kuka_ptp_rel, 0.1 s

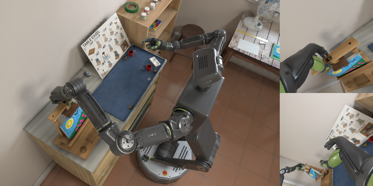R joints 77 89 -99 125 78 27 100, 445 -229 290, 26 94 23, 97 -25 -6, 51, tips 15 14 124, 23 79 125, 6 79 125, -10 40 66, -21 39 60. L joints 124 55 -101 72 87 -80 17, 569 411 364, -4 10 -99, -100 -4 3, 27, tips 16 -28 126, 23 -70 125, 3 -70 126, -10 -40 66, -21 -39 59. Torso joints 422. Base. Camera 80 718 1276, 19 -51 -84, -87 -49 10

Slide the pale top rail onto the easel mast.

L: PTP_REL {A1 -0.30, A2 0.25, A3 -0.01, A4 0.46, A5 -0.18, A6 0.29, A7 0.27}
L: GRIP(12.2)
